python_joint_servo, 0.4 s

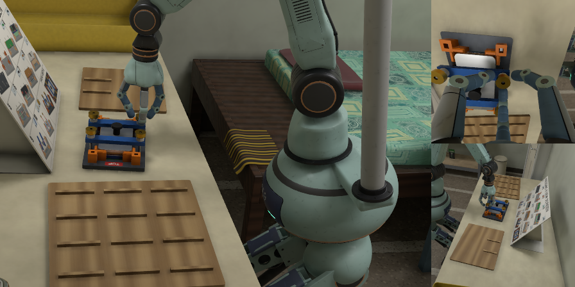R joints 17 5 121 4 43 -166, 352 -107 69, 0 -1 -100, -83 56 -1, 32, tips 0 -24 146, 21 12 146, -21 12 147. Torso joints 152. Base. Camera 607 1414 837, -25 -85 -47, -97 23 11
arm.servo_j([0.288, 0.086, 2.115, 0.077, 0.746, -2.889])
arm.gripper.move(0.032)
arm.move_thumb(0.000, -0.024, 0.146)
arm.move_index(0.021, 0.012, 0.146)
arm.move_middle(-0.021, 0.012, 0.147)
torso.move(0.152)
base.move(0.000, 0.000, 0.000)

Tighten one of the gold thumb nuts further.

arm.servo_j([0.289, 0.086, 2.112, 0.078, 0.751, -2.871])
arm.gripper.move(0.023)
arm.move_thumb(0.000, -0.020, 0.146)
arm.move_index(0.018, 0.010, 0.146)
arm.move_middle(-0.015, 0.009, 0.147)
